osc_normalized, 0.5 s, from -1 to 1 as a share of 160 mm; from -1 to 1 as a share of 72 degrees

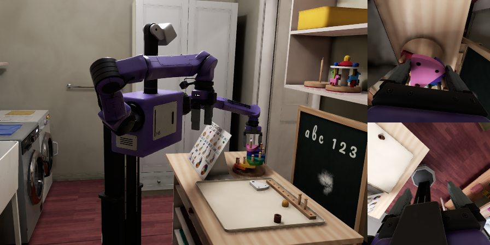R 385 -175 1258, 0 0 -100, 0 -100 0, 94. L 316 753 950, 7 -14 -99, 89 45 0, 82. Base. Camera 865 -1234 1505, -45 87 -21, 88 47 3

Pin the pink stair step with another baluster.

[0.000, 0.000, 0.000, 0.000, 0.000, 0.000, -1.00, 0.000, -0.001, 0.024, 0.003, -0.002, 0.000, -1.00, 0.000, 0.000, 0.000]
